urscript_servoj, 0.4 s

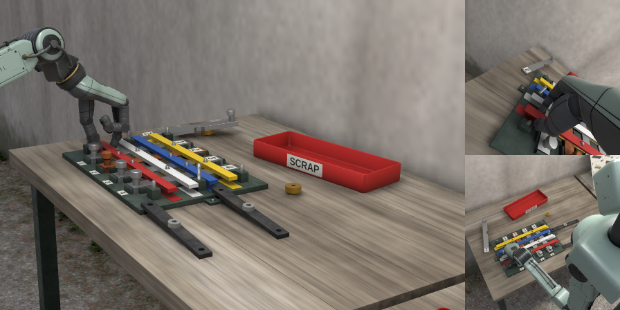R joints -11 -10 117 -12 -69 19, 515 57 29, 5 -1 -100, 99 -14 5, 6, tips 19 38 149, 21 75 150, 8 52 90, -13 48 80. Torso joints 745. Base. Camera -262 -1365 501, 59 75 -30, 78 -62 1
servoj([-0.1843, -0.1722, 2.0360, -0.2168, -1.2031, 0.3292])
rq_move(242)
set_thumb([0.019, 0.038, 0.149])
set_index([0.021, 0.075, 0.150])
set_middle([0.008, 0.052, 0.090])
set_ring([-0.013, 0.048, 0.080])
set_torso([0.745])
set_base([0.000, 0.000, 0.0000])

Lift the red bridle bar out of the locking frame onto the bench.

servoj([-0.1827, -0.1698, 2.0200, -0.2188, -1.1958, 0.3279])
rq_move(255)
set_thumb([0.020, 0.049, 0.146])
set_index([0.022, 0.065, 0.148])
set_middle([0.008, 0.051, 0.086])
set_ring([-0.013, 0.049, 0.076])
